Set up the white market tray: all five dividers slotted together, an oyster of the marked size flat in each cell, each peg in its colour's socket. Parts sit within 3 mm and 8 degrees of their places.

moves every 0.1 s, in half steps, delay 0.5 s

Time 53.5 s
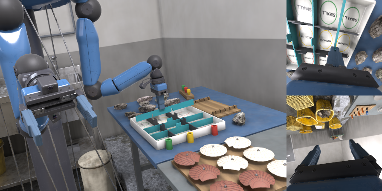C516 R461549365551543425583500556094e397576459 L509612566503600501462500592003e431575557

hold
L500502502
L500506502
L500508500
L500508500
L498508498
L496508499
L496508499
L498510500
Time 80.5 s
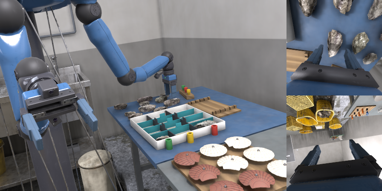C516 R461551364551542425583500556094e397578459 L527618639500600500461500592069e470569585

L498514498
hold
hold
L500498500500500500486
L500500500
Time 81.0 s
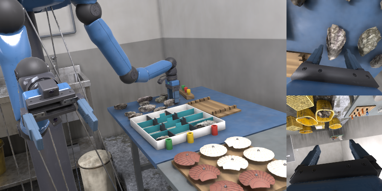C516 R461551365551543425583500556094e397578459 L531629640500600500462500593069e472567586

hold
hold
L500500502500500500495
hold
L500500500
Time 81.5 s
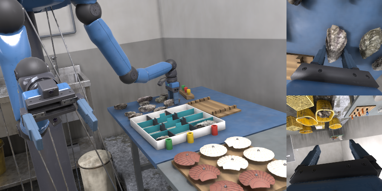C516 R461551364551542425583500556094e397578459 L531630640500600500462500593049e472568586

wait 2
L500480498500506500500
L502458489500516500500
L506450462500538500500
L510456432500562500500
L512470415500576500500
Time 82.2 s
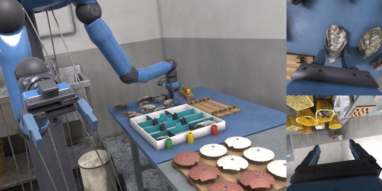C516 R461551364551543425583500556094e397578459 L531630640500600500462500593048e472568586

L513484411498582500500
L514494415498584500500
L513496419498584500500
L512496424500584500500
L512496426500584500500
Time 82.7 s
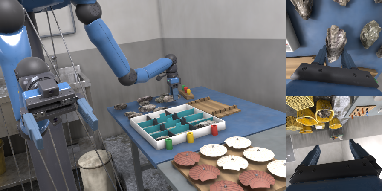C516 R461551365551542425583500556094e397578459 L532620630500600501498499600047e469571579

L510496426500584500500
L510496426500584500500
L509496428498582500500
L511494428498582500500
L511496428500584500500
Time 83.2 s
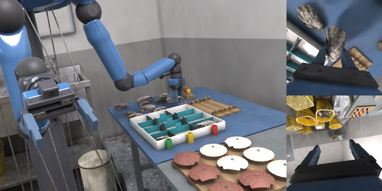C516 R461551365551542425583500556094e397578459 L536618605500600500576500565047e465574570

L512496426500584500500
L512496422500584500500
L511494420500584500500
L512494413498582500500
L515494409498580500500
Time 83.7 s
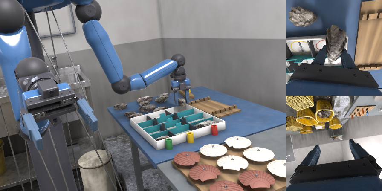C516 R461551364551542425583500556094e397578459 L539617586500600500600500498047e463575564

L515498411500572500500
L513502419500560500500
L508506443498536500500
L503508469498512498500
L501506487500502498500
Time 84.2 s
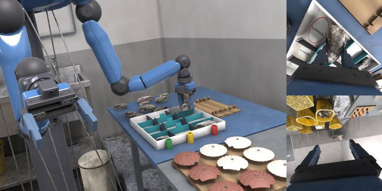C516 R461551364551543425583500556094e397578459 L542616563500600500568500427047e464575558

hold
hold
hold
hold
hold
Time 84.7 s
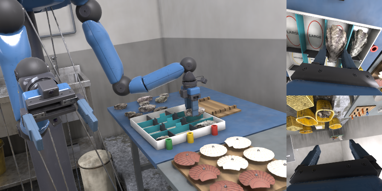C516 R461551364551543425583500556094e397578459 L544618547500600500536500407047e466574555

hold
L502516502
L504532501
L502538500
L500536500
L500530500
L500522500500500500510
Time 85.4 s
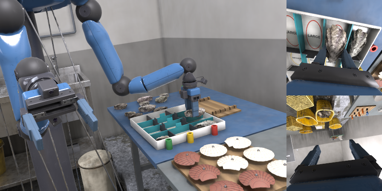C516 R461551364551543425583500556094e397578459 L544618547501600500536500407047e466574555

L498510500500500500504
hold
hold
hold
hold
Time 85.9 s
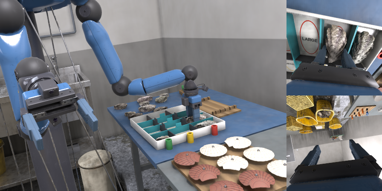C516 R461551364551543425583500556094e397578459 L545628547500600500536500407047e465574555

hold
hold
hold
L502478500
L500452502
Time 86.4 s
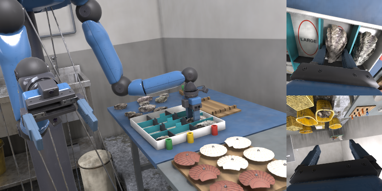C516 R461551364551543425583500556094e397578459 L545629547500600500536500407051e465575555

L498428511500492500500
L494420528500482500500
L486444567500466500500
L477478603500450500500
L473498619500440502500
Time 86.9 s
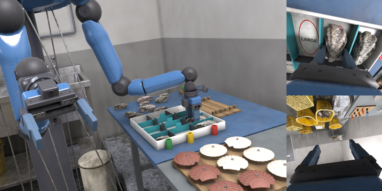C516 R461551364551543425583500556094e397578459 L545623547500600500536500407051e465574555

L473506621500434502511
L473508621500428500500
L473508621500424500500
L473508621500420500500
L475508620502416500500
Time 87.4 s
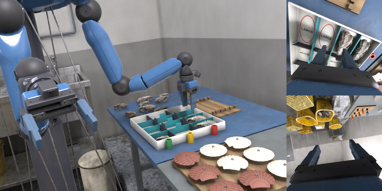C516 R461551364551543425583500556094e397578459 L540612568500600500568500426051e464575560

L475508620502416502500
L473508621500414502500
L475506620500414500500
L475506620502414500500
L473508621502416502500
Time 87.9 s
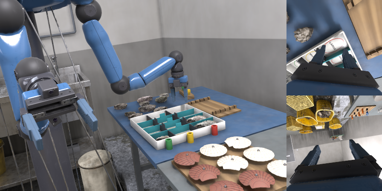C516 R461551364551543425583500556094e397578459 L534614601501600499600499491062e463574568

L473508621502418502500
L475506620502422500500
L475506622500424500500
L474506622500430500500
L475506618502436500500
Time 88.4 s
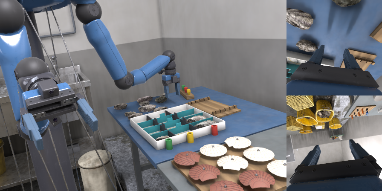C516 R461551364551543425583500556094e397578459 L527616634500600499575500566062e468570582

L478506605502446500500
L480504588502458502500
L487502562502474502500
L494500536502486500500
L498500517
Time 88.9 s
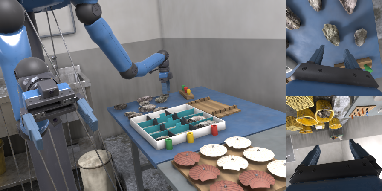C516 R461551364551542425583500556094e397578459 L521617664500600499521501598062e473559602

hold
L500498500500500500500
hold
hold
hold
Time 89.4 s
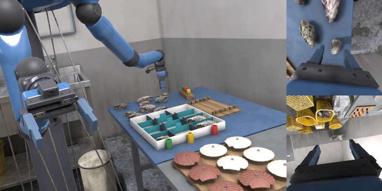C516 R461551365551542425583500556094e397578459 L517618682500600500492500600062e476549614

L502518500
L502536500
L502542500
L500540500500500500488
L500532502
L500524502
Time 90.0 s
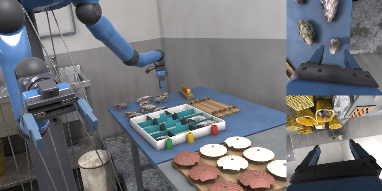C516 R461551364551542425583500556094e397578459 L517620682500600500492500600062e476549615

L500512500
hold
hold
L500500500500500500486
hold
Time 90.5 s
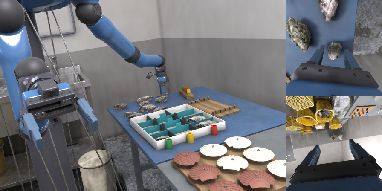C516 R461551364551542425583500556094e397578459 L517630683500600500492500600060e478544618

hold
hold
L500500500500500500495
hold
hold
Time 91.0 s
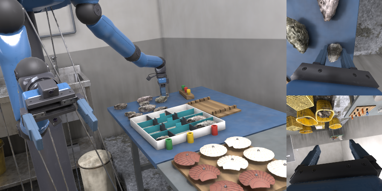C516 R461551364551543425583500556094e397578459 L517630682500600500492500600041e478544618

L500478498500504500500
L501458494500508500500
L498456472500516500500
L493460448500524500500
L490466428500532500500
L490478406500542500500
L487490386498552500500
L488496378498558500500
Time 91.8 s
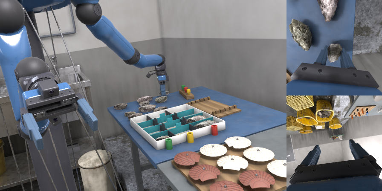C516 R461551365551542425583500556094e397578459 L517622678500600500501500600041e475551613

L488496378498562500500
L486498378498568500500
L486498378498570500500
L488496378500572500500
L488496378500574500500
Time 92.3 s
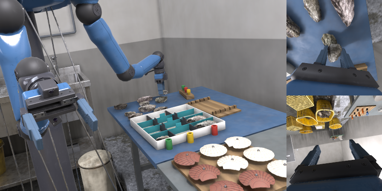C516 R461551364551543425583500556094e397578459 L514618653501600501540499592041e465568590

L488498378498574500500
L488498380498574500500
L488496380498576500500
L486496378498576500500
L486498380500574500500
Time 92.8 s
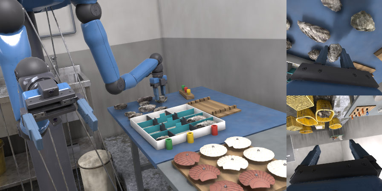C516 R461551364551542425583500556094e397578459 L510617620501600501588499548041e452577567

L488498380500572500500
L488496378498570500500
L488496378498568500500
L488496380498564500500
L488498380498562500500
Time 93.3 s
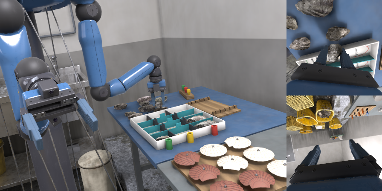C516 R461551364551543425583500556094e397578459 L505616584500600501596500472041e435578555

L488498378498556500500
L488500382498550500500
L490506396496542501500
L492512418496530501500
L497518447498516500500
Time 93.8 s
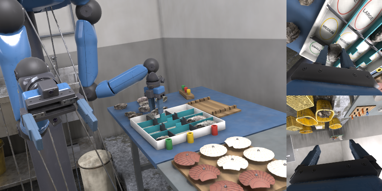C516 R461551364551542425583500556094e397578459 L501614551500600501562501422041e425576559

L498518474
L498510490
L500504498
L500502500500502500500
L500500500
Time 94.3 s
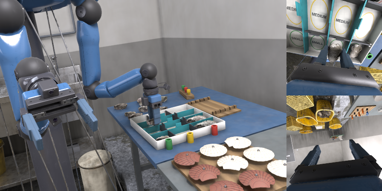C516 R461551364551543425583500556094e397578459 L499617529500600500538500408041e429577564

hold
hold
hold
L500516500
L500532502500502500500
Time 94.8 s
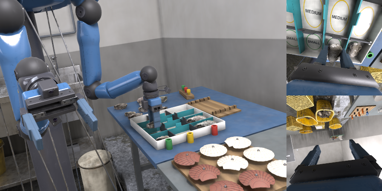C516 R461551364551543425583500556094e397578459 L499618528500600500537500407041e429577564

L500538502
L500536500
L500530500
L500520500500502500510
L500510500500502500504
hold
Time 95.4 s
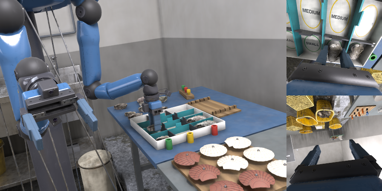C516 R461551364551543425583500556094e397578459 L499625529500600500536500407041e428577564

hold
hold
hold
hold
hold
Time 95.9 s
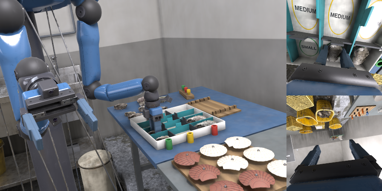C516 R461551364551542425583500556094e397578459 L499629528500600500536500407045e428577564

L500476500
L500452500
L500440500
L500440500
L500454500
L500472500
L500486500
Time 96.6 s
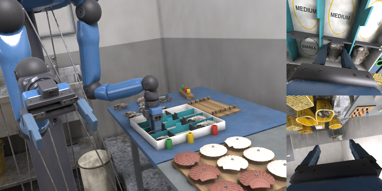C516 R461551364551543425583500556094e397578459 L499625528500600500536500407045e428577564

hold
hold
hold
B500500503
B502500512
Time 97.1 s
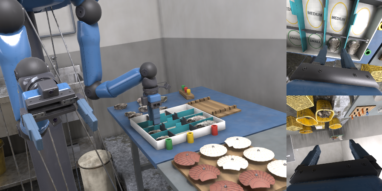C516 R461551364551543425583500556094e397578459 L499613528500600500536500407045e431577563

B503500524
B505500537
B506499548
B508499557
B509500564
B510500570
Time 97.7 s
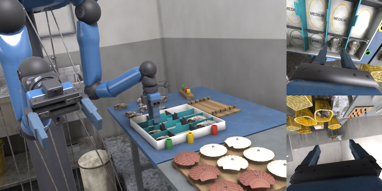C516 R467551366554542427581500559094e400578459 L499613532500600500539500408045e429577564

B509499573
B509499574
B510500573
B510500569
B508500563
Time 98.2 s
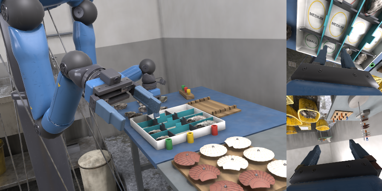C516 R507551386570543443563500578094e417578458 L497613554500600500561500421045e422577567

B507500556
B506500546
B505499535
B503499523
B501500511
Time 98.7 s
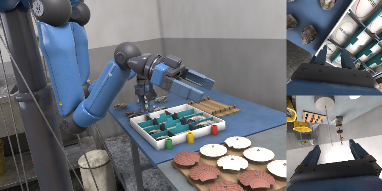C516 R540551414582543462542500591094e437578463 L489613574500600500578500438045e412577569

hold
hold
hold
hold
hold
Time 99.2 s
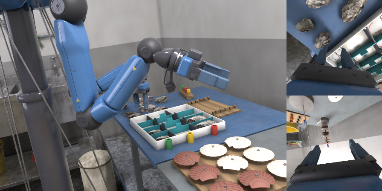C516 R553551430586543472531500595094e445578466 L484613584500600500585500448045e408577569

L508500519500488500500
L517502539500474500500
L526504562500454500500
L532504579500436500519
L534506583500426500500
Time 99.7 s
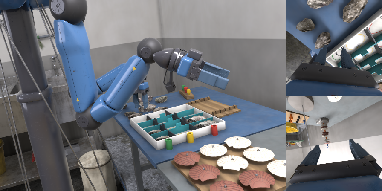C516 R553551430586543472531500595094e445578467 L484613584500600500586500449045e408577569

L534506581502422500500
L532504579502418500500
L531502575502418500500
L530502571502420500500
L529504569500420500500
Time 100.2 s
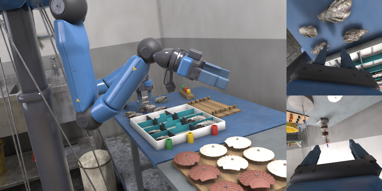C516 R553551430586543472531500595094e445578467 L492615603500600499600500501045e420578572

L529504569500420500500
L528502572502420500500
L528502574502420500500
L530504573500420500500
L533504577500420500500
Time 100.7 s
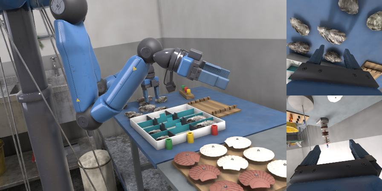C516 R553551430586543472531500595094e445578467 L501616623500600499570500571064e434576580

L534504583502420500500
L534504581502430500500
L530502571500442500500
L521500551500462500500
L511500530502480500500
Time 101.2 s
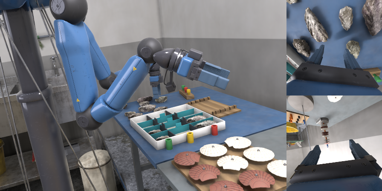C516 R553551430586542472531500595094e445578467 L508617642500600499508501600064e447571593

L505500513502490500500
hold
L500498500
hold
hold
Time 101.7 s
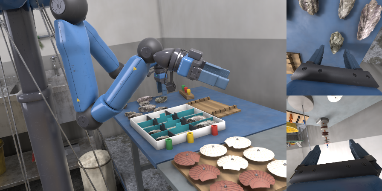C516 R553551430586543472531500595094e445578467 L516618659500600500462500593064e457563605

hold
L504518499500504500500
L508536500500506500500
L507540503
L504538501502502498488
L502534500
L500526500500500500500
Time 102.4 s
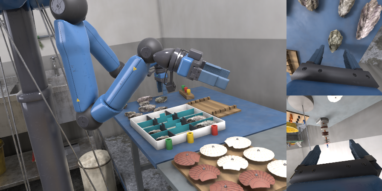C516 R553551430586543472531500595094e445578467 L516618659500600500461500592064e457563605

L500512500
hold
hold
L500500500500500500486
hold
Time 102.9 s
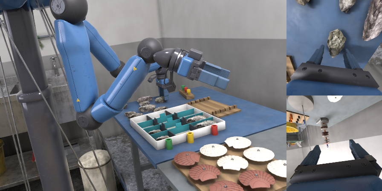C516 R553551430586543472531500595094e445578467 L517629659500600500464500593054e458562606

hold
hold
L500500500500500500495
hold
hold
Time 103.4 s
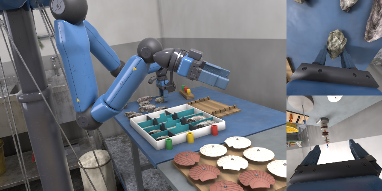C516 R553551430586543472531500595094e445578467 L517630659500600500464500593042e458562606

L500478500500504500500
L500456492500512500500
L501444459500526500500
L502446424500542500500
L504464397500556500500
L507484382500566500500
L506494376498572502500
L506496376498576502500
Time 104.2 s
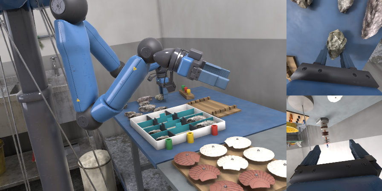C516 R553551430586543472531500595094e445578467 L517622656501600500474500596042e456564603

L508496376498582500500
L506496376498586500500
L506496378500586500500
L507496380500586500500
L507496380498586500500
